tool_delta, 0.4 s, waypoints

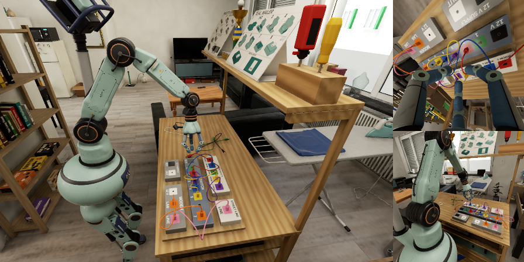R -17 555 773, 5 96 -29, 78 14 61, 30, tips 0 -23 147, 20 11 147, -20 12 147. Base. Camera 1580, 0 50 87, 100 0 0

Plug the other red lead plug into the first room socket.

R501501500500500500499t500499501i501501500m500500500 B500534499
